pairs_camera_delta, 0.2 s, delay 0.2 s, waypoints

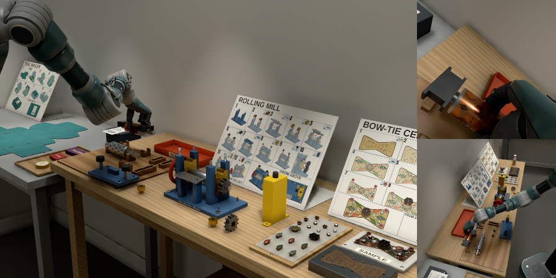R -276 -30 1988, -9 98 19, 70 -8 71, 26, tips 17 26 124, 24 69 126, 6 67 126, -11 43 56, -22 41 51. Base. Camera 648, 0 -96 -29

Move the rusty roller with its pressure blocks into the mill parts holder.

position x=-6 y=+30 z=+22 rotation rx=+0.3 ry=+0.0 rz=+0.0 grip=-15 thumb thumb_x=+0 thumb_y=+19 thumb_z=-6 index index_x=-2 index_y=-12 index_z=-3 middle middle_x=+0 middle_y=-9 middle_z=-4 ring ring_x=+0 ring_y=+0 ring_z=+0 little little_x=+0 little_y=+0 little_z=+0 | base forward=+0 left=+0 turn_left=+0.0
